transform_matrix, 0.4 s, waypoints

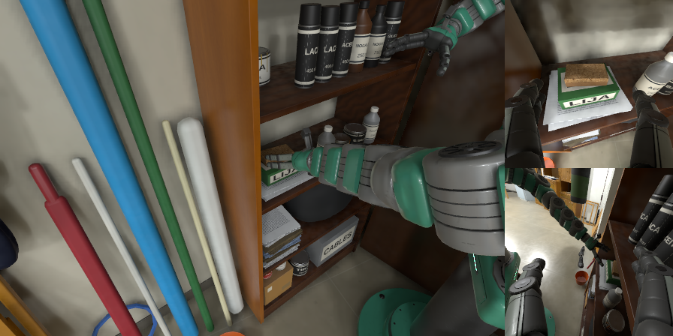R 386 -158 749, 41 86 -30, 91 -36 22, 126, tips 0 -75 146, 12 74 147, -12 74 147. L 633 66 502, 63 -62 -47, -70 -71 -1, 126, tips 0 75 145, 12 -74 147, -12 -74 147. Camera 433 683 950, 38 -70 -61, -89 -46 -4
right matrix: -0.084 0.907 0.412 0.386 0.361 -0.358 0.861 -0.158 0.929 0.221 -0.297 0.749; gripper: 0.126; thumb: 0.000 -0.075 0.146; index: 0.012 0.074 0.147; middle: -0.012 0.074 0.147
left matrix: 0.331 -0.704 0.629 0.633 -0.337 -0.710 -0.618 0.066 0.881 -0.007 -0.472 0.502; gripper: 0.126; thumb: 0.000 0.075 0.145; index: 0.012 -0.074 0.147; middle: -0.012 -0.074 0.147

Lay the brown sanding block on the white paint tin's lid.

left matrix: 0.295 -0.641 0.708 0.681 -0.248 -0.767 -0.591 0.024 0.923 -0.002 -0.386 0.468; thumb: 0.000 0.074 0.145; index: 0.012 -0.073 0.147; middle: -0.012 -0.073 0.147
